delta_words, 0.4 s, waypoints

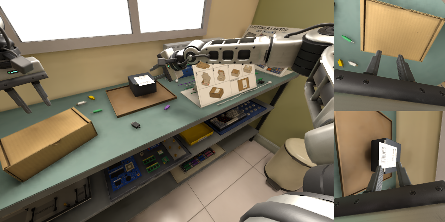R -52 222 555, -68 54 50, -44 -84 32, 31. L -379 220 312, -3 100 2, -63 -1 -78, 36. Base. Head -28 38. Camera 1139, 0 61 79, 100 0 0

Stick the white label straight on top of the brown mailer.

R left 17 down 49 near 8 tipaway 16 ccw 1 tipleft 23 L right 0 tipaway 0 B500500500 E501500
